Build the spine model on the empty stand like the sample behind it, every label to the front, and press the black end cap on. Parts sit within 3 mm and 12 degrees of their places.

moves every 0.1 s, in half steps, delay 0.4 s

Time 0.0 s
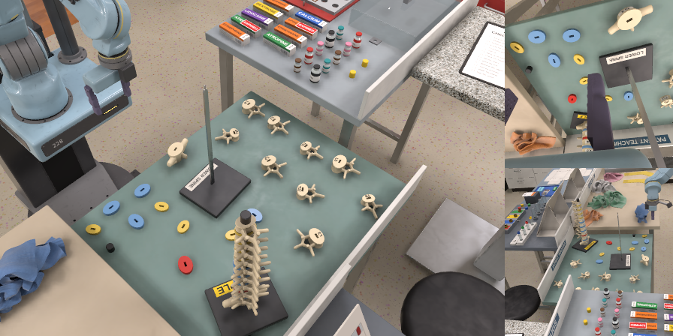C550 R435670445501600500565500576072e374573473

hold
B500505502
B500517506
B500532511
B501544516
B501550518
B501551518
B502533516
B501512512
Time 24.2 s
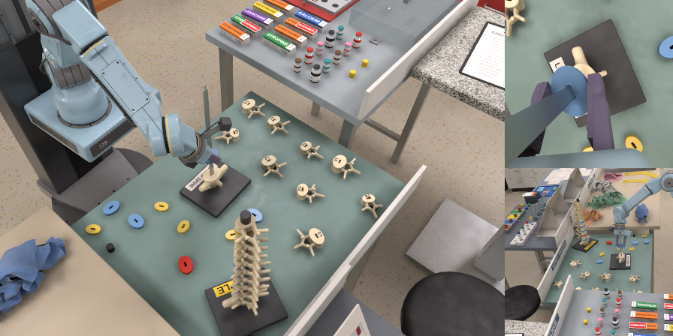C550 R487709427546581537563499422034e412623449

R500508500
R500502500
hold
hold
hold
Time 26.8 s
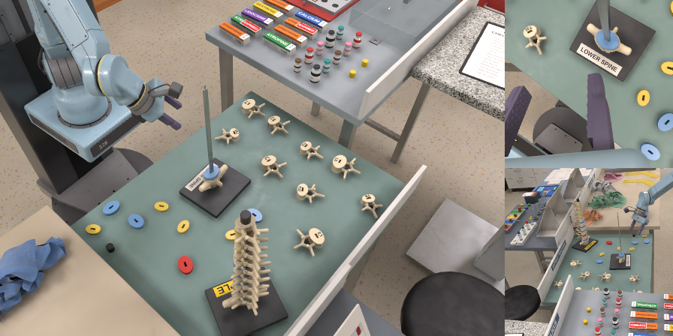C550 R469685438565576505505502400057e390600485

R598546527499502502500e570532454
R604542516
R610540508
R611538498500500500500
R609536494499500502500
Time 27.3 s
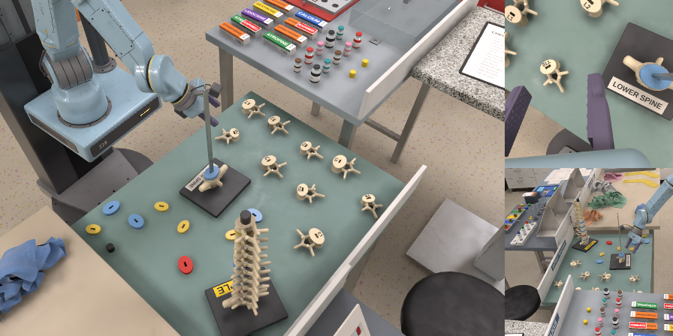C550 R491698452565576501499502400057e404605477

R608534489
R611536486499498502500
R609536482499498502500
R612534481497498503500
R607534477497498503500
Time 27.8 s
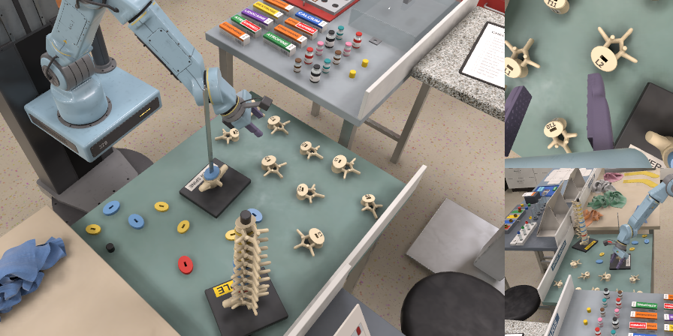C550 R521709452564577500498502400057e430618474

R607536477499496502500
R599534475499498502500
R590532476497498503500
R571528484
R548524486499500502500
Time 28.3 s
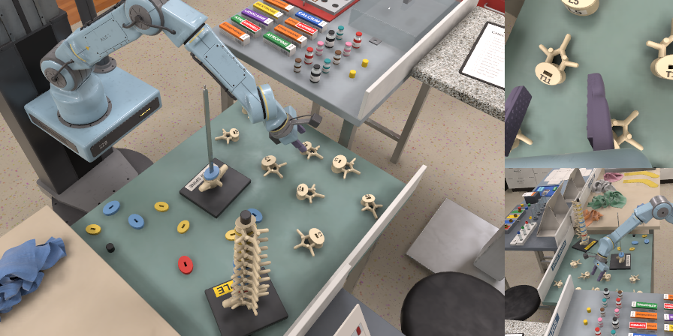C550 R550719447562579501500501400057e455640479

R529516490
R518514494
R508506496
R503502497
hold
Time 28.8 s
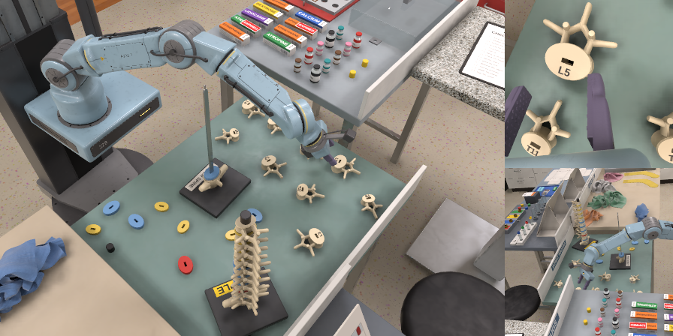C550 R567726443560580501500501400057e467661479

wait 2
R506506499
R511514499
R517524501
R517526501
R516522500
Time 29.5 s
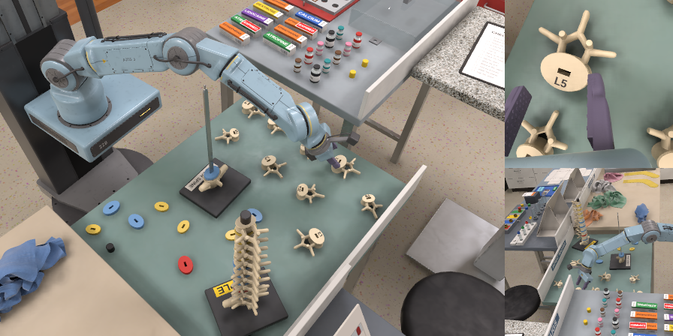C550 R568727443560580501501500400057e468664478

R510512501
R504504501
hold
R501500498500500500460
R500500500500500500460
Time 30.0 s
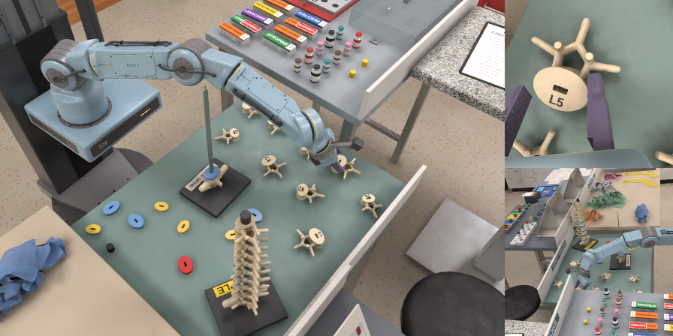C550 R572732443560580501501500400057e470673477

R500500500500500500460
R500498500500500500460
R500500500500500500490
R500500500500500500490
R500498500500500500490
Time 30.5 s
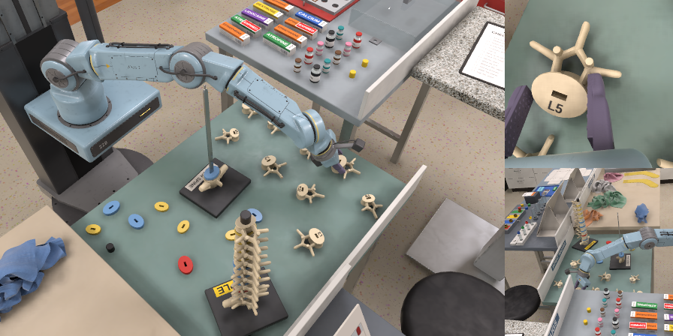C550 R573732443560580501501500400047e470673477

R497488500
R493472499
R480448499500502500500
R464430499
R449416499499502502500
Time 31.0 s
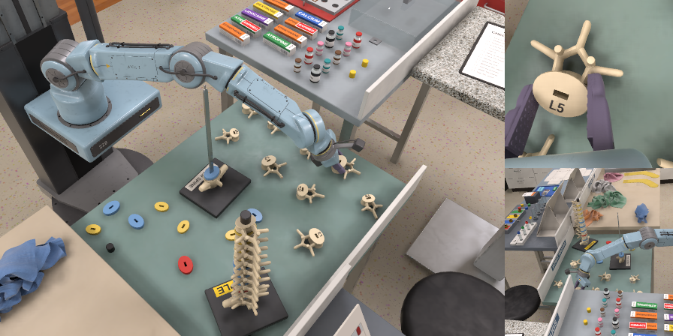C550 R573732443560580501501500400046e470672477

R440414497
R434412497499502502500
R432416498
R430416496499502502500
R429418495
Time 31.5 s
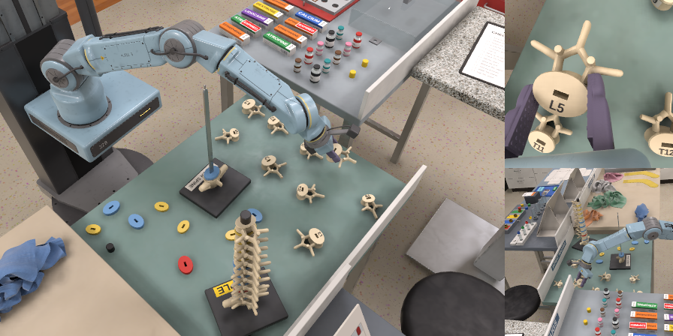C550 R564715443560580499499499400046e462650481

R427420494502502501500
R425418490500504503500
R425420490
R424422491500502503500
R422424487502504501500
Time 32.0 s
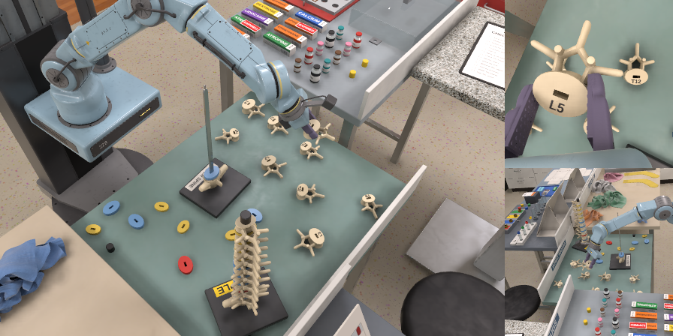C550 R544692442560580498498499400046e446627485

R423424486
R421426486502502501500
R419428485502502501500
R419428485501504498500
R418430486501504498500
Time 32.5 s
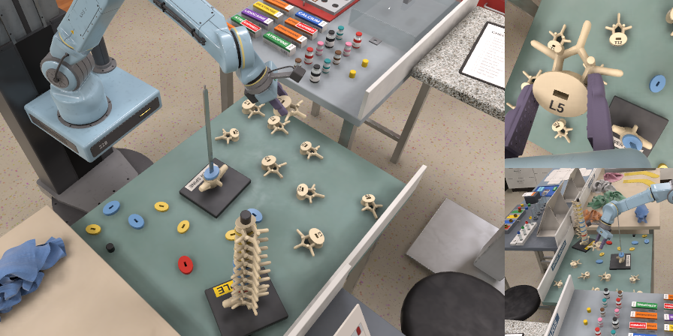C550 R523671439559581496495499400046e427612489

R422432487501504498500
R431440486500504500500
R446452489500504500500
R461462494500504500500
R474474494
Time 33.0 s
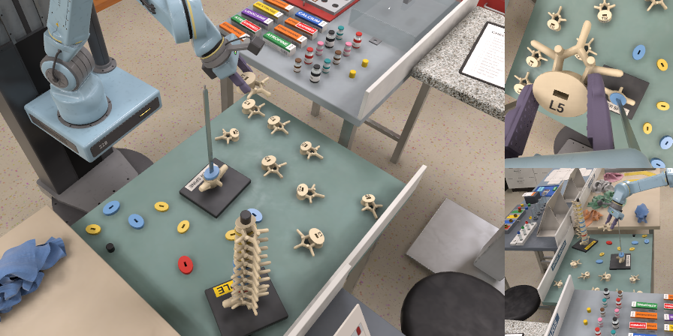C550 R501651436559580495492500400046e408603492

R484484494500502500500
R494494498
hold
R500500500
hold
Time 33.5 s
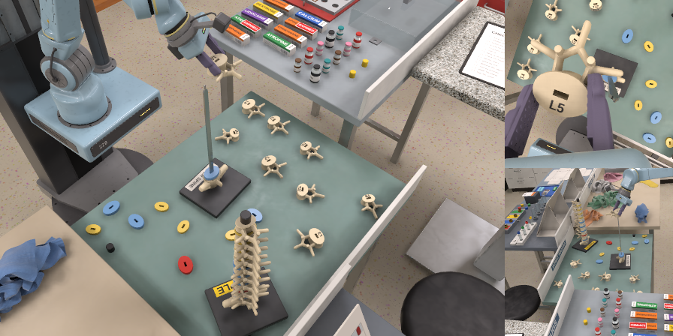C550 R489640434559580493489500401046e400600494

R498500499
R495500488
R489502475
R483502465
R481504461500502500500
R484506466
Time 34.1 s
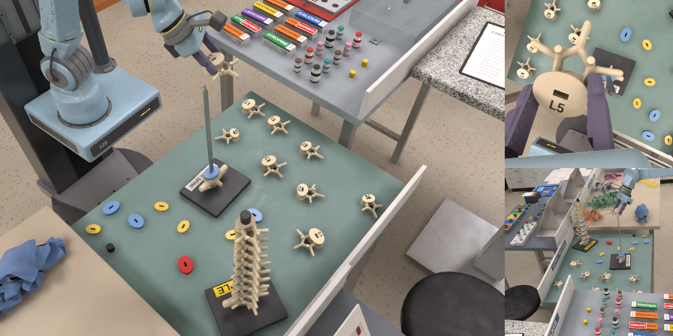C550 R488640433559580493489500401046e400600494

R490510478
R495512491
R498512496
R500512500
R499510502
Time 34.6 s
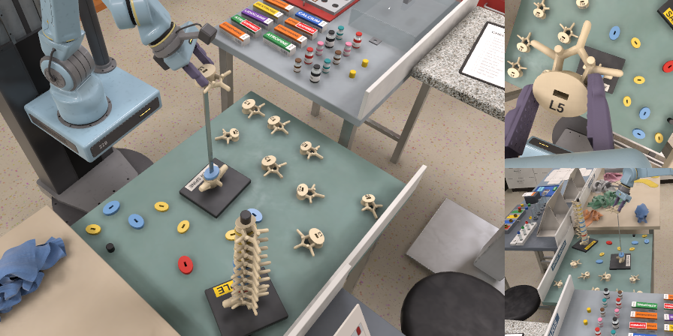C550 R484642424559580493488500401046e402601491

hold
hold
hold
R500512500
R500526500
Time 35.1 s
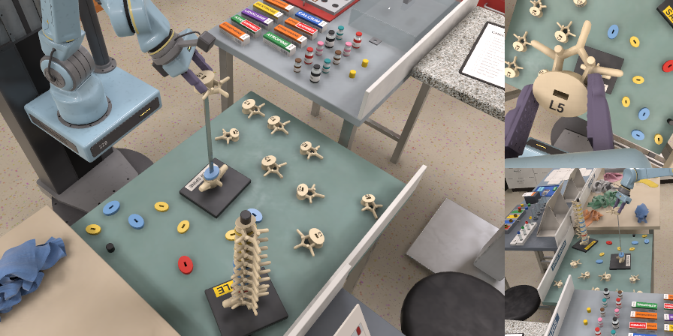C550 R484644424559580493488500401046e402601490

R500542500
R500556500
R500578500
R500594500
R500602500
R500602500
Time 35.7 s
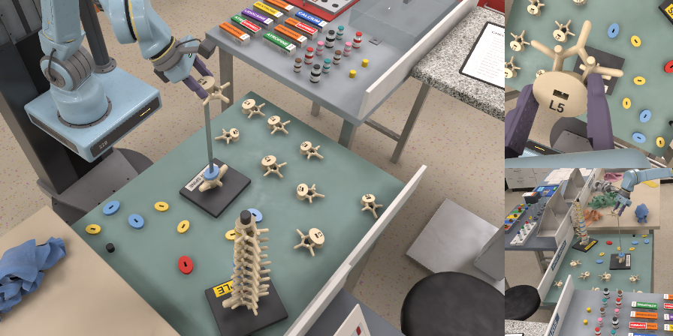C550 R484651424559580493488500401046e403602490

R497604500
R497602500
R497604500
R498604499
R498598499
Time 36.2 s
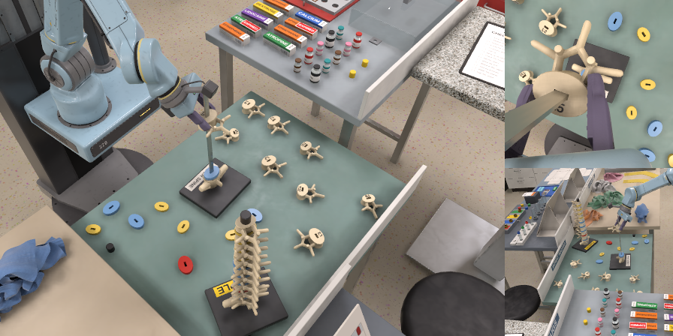C550 R484677423559580493488500401046e409604486

R498588499
R497572500
R497554500
R497536500
R498522499500500503513
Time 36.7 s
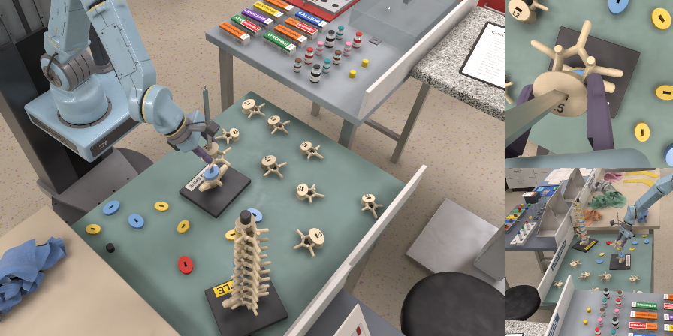C550 R484705423559580493488500401046e418611475

hold
hold
hold
hold
hold
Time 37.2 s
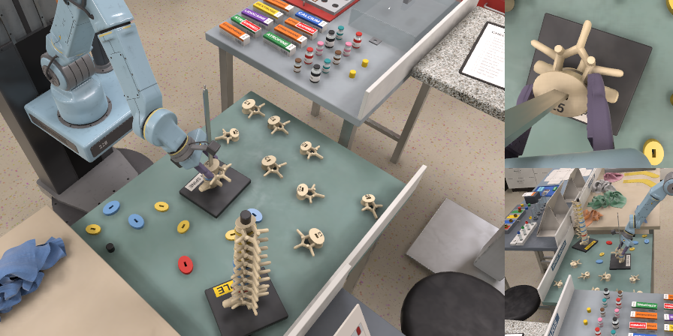C550 R484717423559580492487500401052e422615470

R496494499
R490488497
R481476497
R476466498500498500500
R472462490500492500500
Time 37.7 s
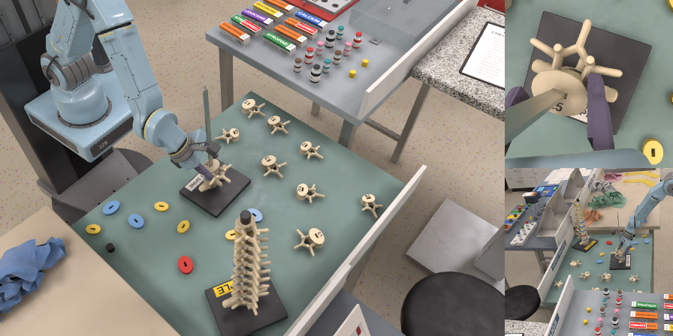C550 R484716423559581492487500401059e421614471

R469462474500484500500
R465466448500474500500
R463470425498466499500
R465480408500460500497
R470494408500460500500
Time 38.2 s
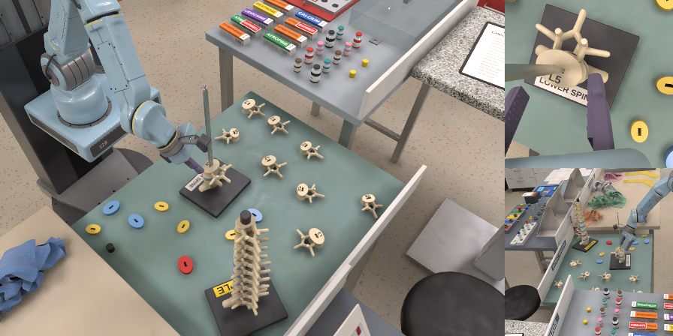C550 R477707420559581496494499400059e415611472

R478514404500462500500
R490530409501466498500
R502544408500468500500
R505552410500472500500
R511554418500476500500
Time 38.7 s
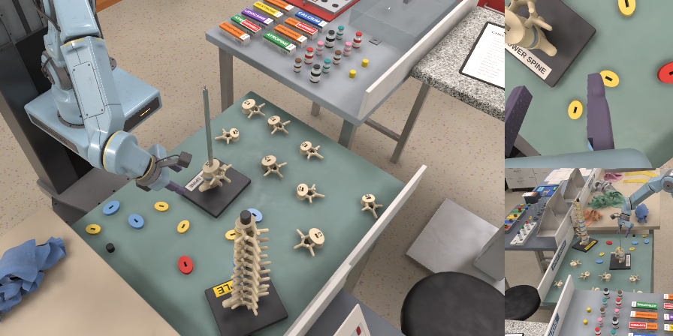C550 R468704397557581516528499404056e414620453

R511556421500478500500
R514556431500480500500
R513548443498482499500
R515538463498486499500
R512534476498490499500
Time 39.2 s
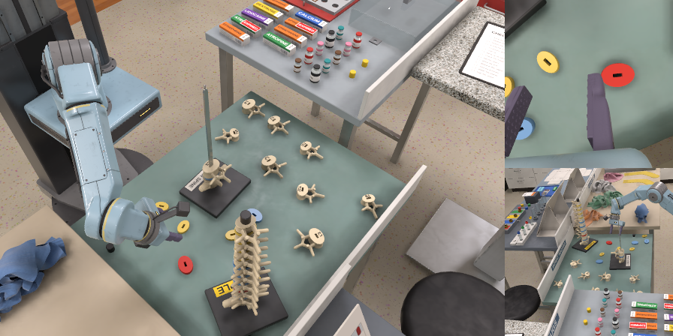C550 R469718373550581531553500415056e417646429

R509522489498492499500
R507516495500494500500
R506508499
hold
hold
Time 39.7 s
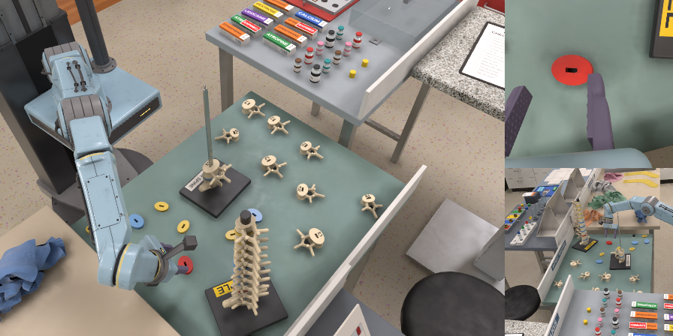C550 R472728364546581536563499422056e419668419

hold
R505508504
R506514508
R511522512
R514524512500502500500
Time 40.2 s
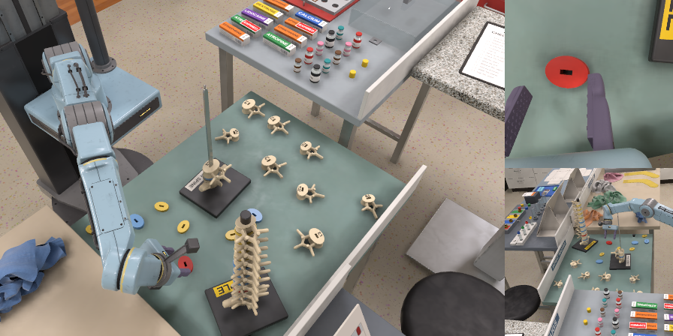C550 R472729364546581537564499423056e419669418

R511520509
R505512507
R503506503
hold
hold
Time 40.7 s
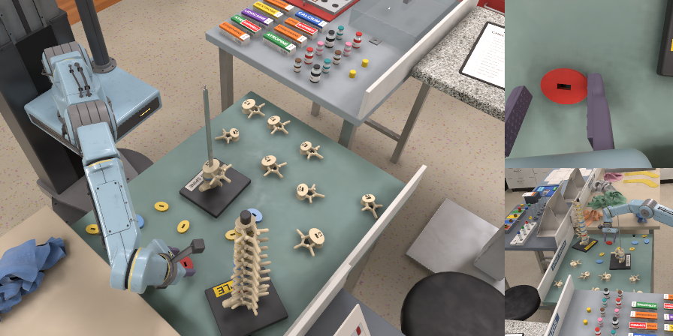C550 R475734367546581537563499423056e421670419

R500500500500500500460
R500500500500500500460
R500500500500500500460
R500498500500500500460
R500500500500500500490
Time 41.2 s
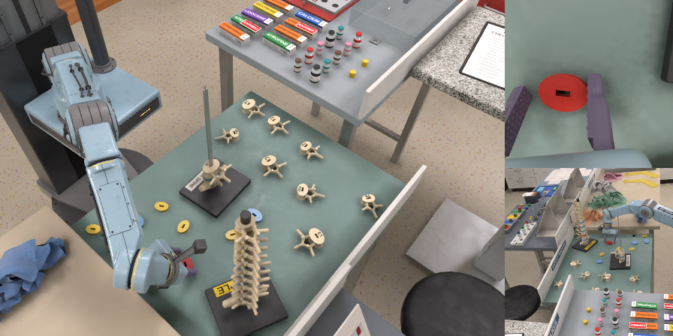C550 R476735367546581537563499423054e421670419

R500500500500500500490
R500498500500500500490
R499486502501502498500
R500472503501504498500
R504448508498510499500
R507424516498518499500
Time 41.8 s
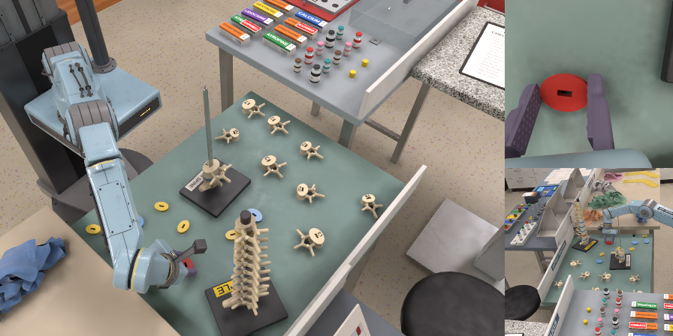C550 R476735367546581537563499423044e421670419

R508402522500524500500
R506398524502526501500
R508398525500528500500
R508392525500530500500
R507394526500530503500
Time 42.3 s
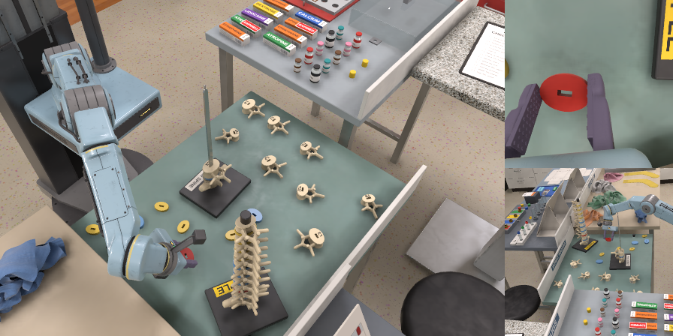C550 R477721370551580531555498416044e420653426

R505398525500530503500
R507394526499530502500
R505394525497530503500
R505396525499532504500
R504398527501532506500
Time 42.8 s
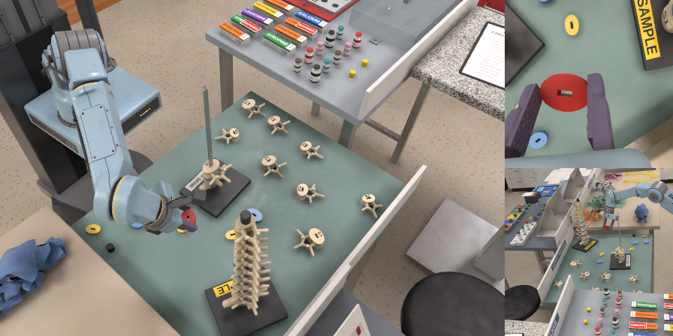C550 R479693376556581517530499405044e419631442

R503398534498532506500
R503404544498532506500
R503414559500530503500
R504426571502528501500
R505442585501524498500
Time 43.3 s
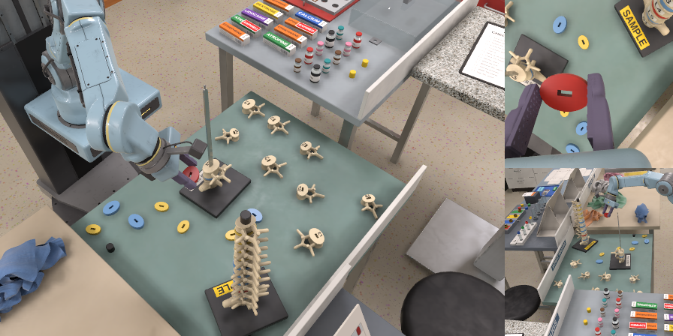C550 R480664384556583500500499400044e417618460

R507458594500520497500
R506472599499516494500
R505486588499514494500
R505498569499510494500
R505504554498508496500
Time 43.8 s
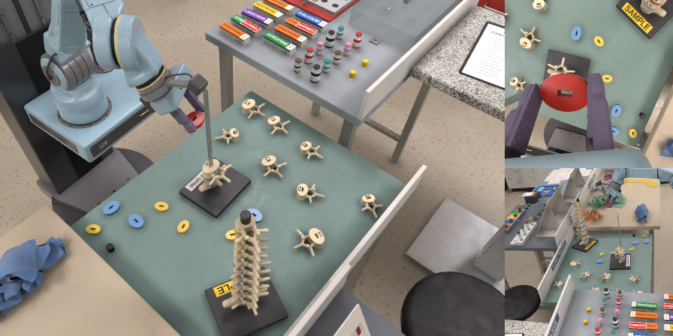C550 R481644403553583485475499403044e410606482

R503510531500506497500
R502510517
R501508506
hold
hold
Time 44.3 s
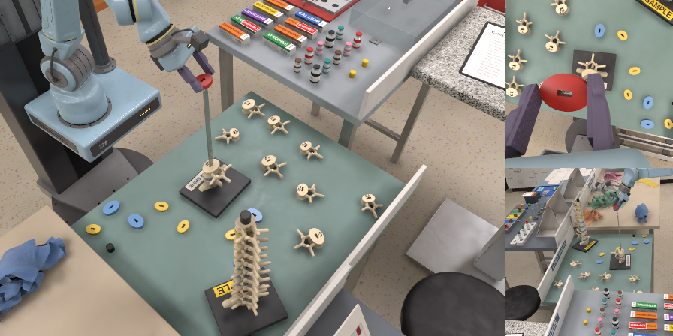C550 R482642423555580478464500407044e399600495

hold
R501504498500502500500
R501508498
R500510500
R499510502
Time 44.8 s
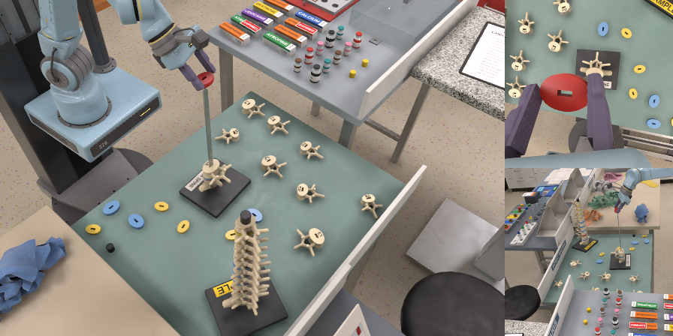C550 R482643424556580479464500407044e399600495

R500510500
R500510500
hold
hold
R500500500
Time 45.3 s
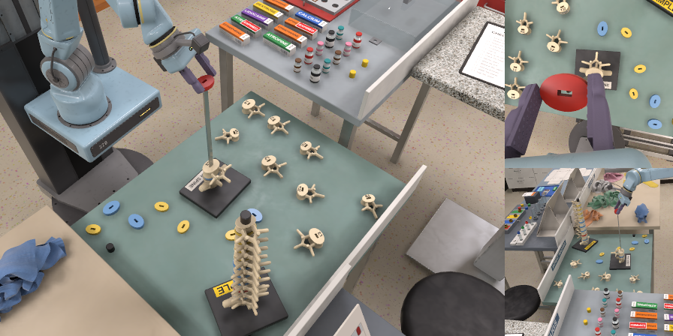C550 R482646424555580478463500407044e399600495

hold
R500502500
R500512500
R500524500
R500542500
R500558500
R500580500
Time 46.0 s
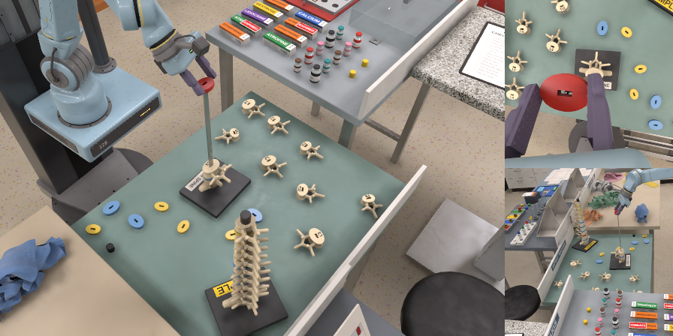C550 R482648424555580478463500407044e399600495

R498594499
R498602499
R500606500
R500604500
R497604500
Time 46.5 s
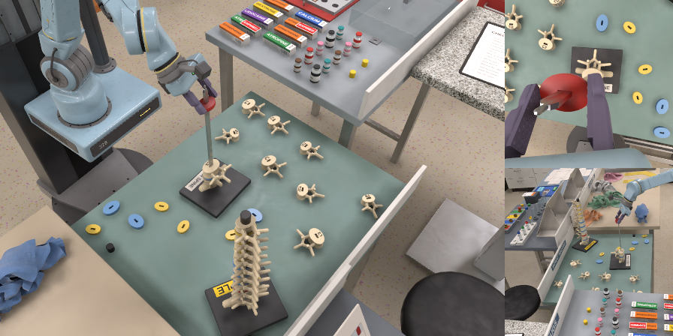C550 R483666424555580478463500407044e403601493

R497600500
R500596500
R500580500502500501500
R499566502
R500546500e505514460
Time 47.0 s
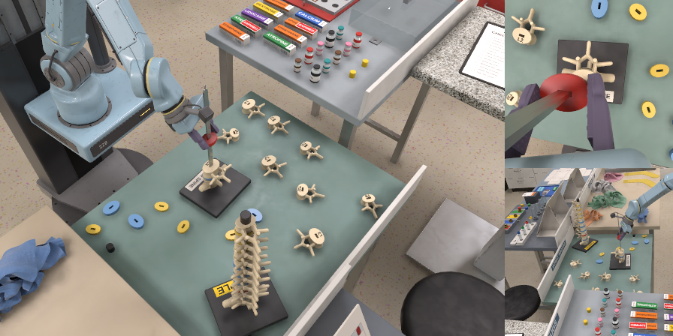C550 R483694424555580478463500407044e411606485

R498534499
R499520502
R500512500500500500513
hold
hold
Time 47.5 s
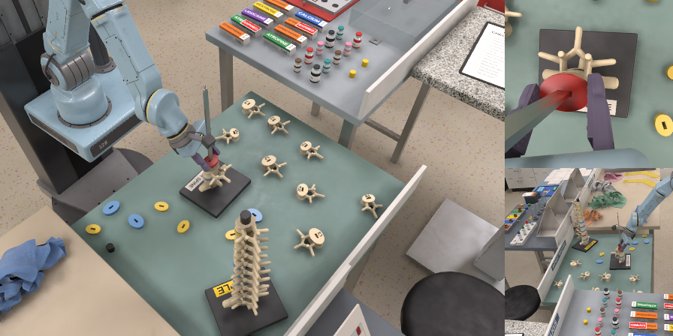C550 R483711423555581478463501407044e415610474

hold
hold
hold
R496494499
R487486500
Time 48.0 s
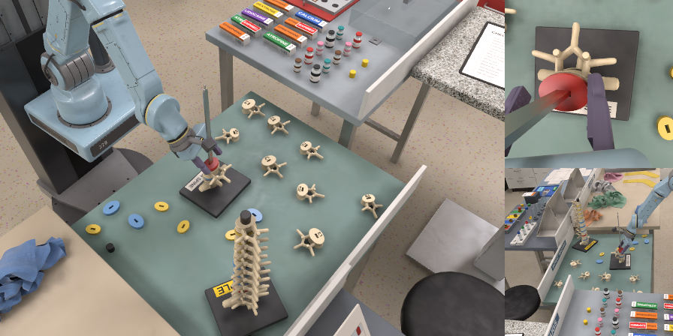C550 R483712423555581478463501407058e416611472

R478470505
R470456511500498500500
R456438518501490498500
R448430525503482497497
R451432534504476498500
R463442545506472502495
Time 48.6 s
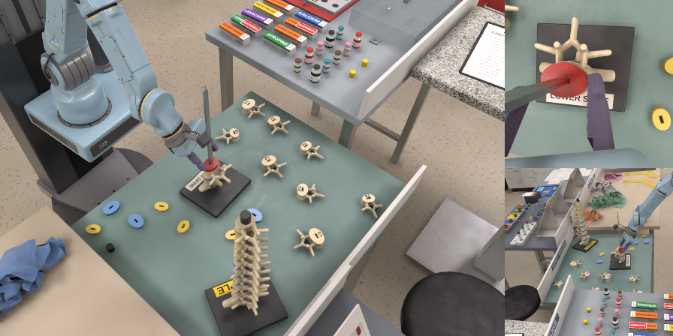C550 R478706425555581479463500407058e411607477

R484458557505466504500
R506474570503464503500
R533494585502460504500
R551508592500458503495
R563522597499458502500
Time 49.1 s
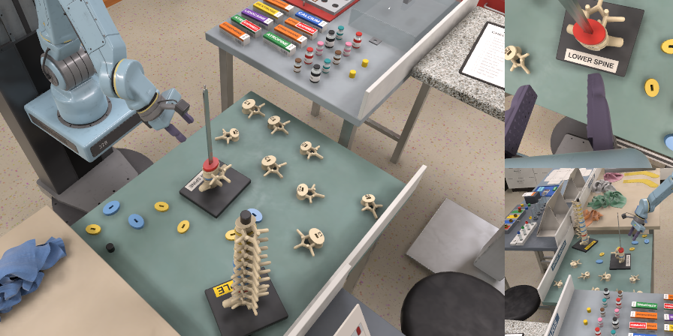C550 R468690435559581495486503401051e396600488

R564528592498460499500
R563536589500462497500
R563544587501462496500
R560552584501460496500
R557558581502460494500
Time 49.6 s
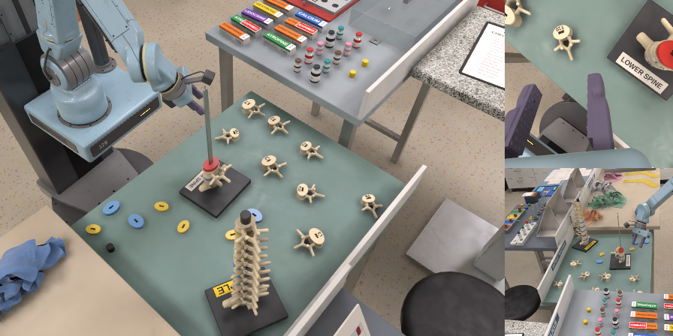C550 R481692460555582516524503403046e401601490

R551564579503460490500
R547568575505460488500
R543568567506464490500
R540566562506468492500
R529556550505476494500
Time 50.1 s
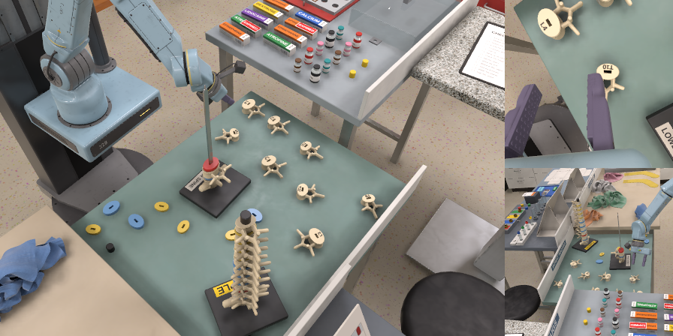C550 R497707483549579536558501419046e419609483

R520544538505484494500
R513528522503490497500
R509516511501494498500
R505508507
hold
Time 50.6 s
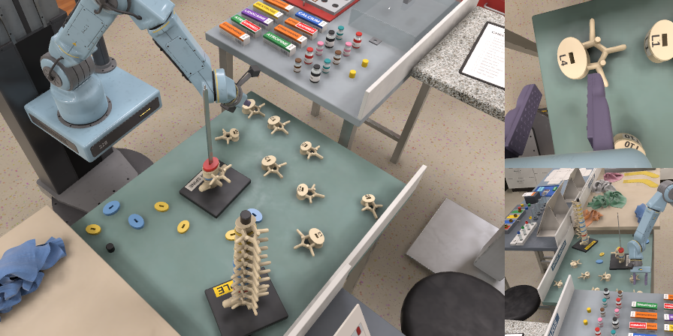C550 R507723498543573552577500436046e435622475

hold
hold
R503506505
R508512509
R513520516
R514524517
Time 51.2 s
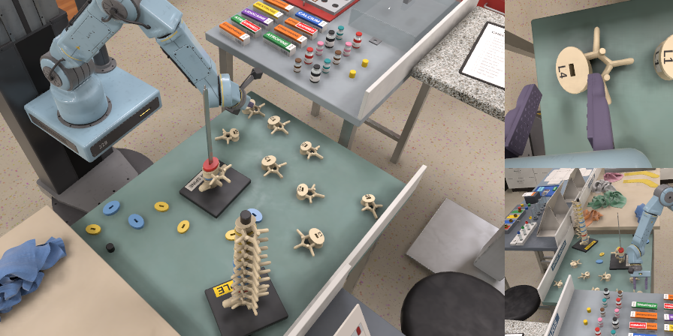C550 R508726500543573554579500438046e438624474

R511518515
R506510508500500500460
R502506504500500500460
R500502500500500500460
R500500500500500500465
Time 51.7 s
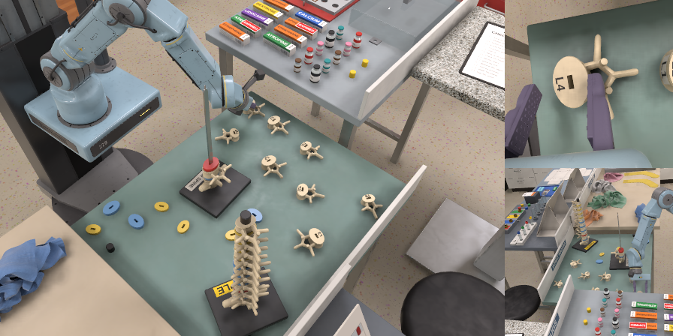C550 R511730503543573554579500438046e442628474

R500500500
hold
R498498499
R500486497
R498470493
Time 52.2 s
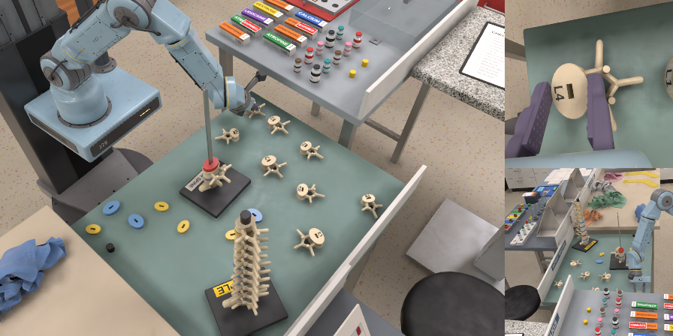C550 R512731504543573554579500438034e442628474

R496444483
R496422471
R492404462
R492400457500498500500
R490396453
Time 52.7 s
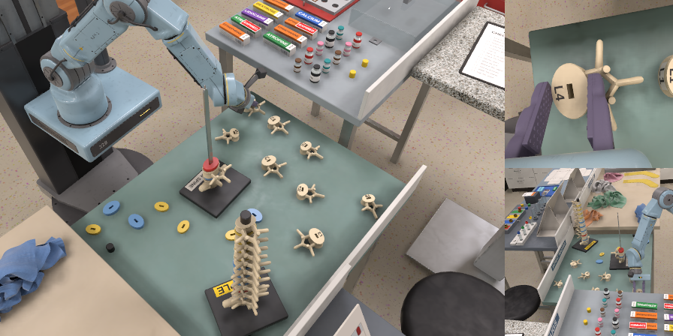C550 R511725502543573554579500438034e439624476

R491396451
R490398450
R488400449
R488398449
R488398449
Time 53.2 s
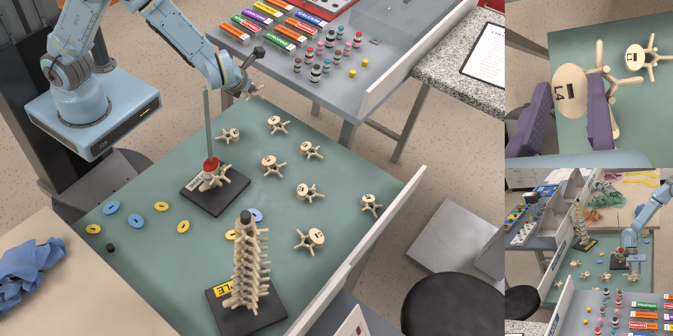C550 R508697490542573554579499439034e424612481

R487402447
R484402445
R482406441
R480406436
R475416430
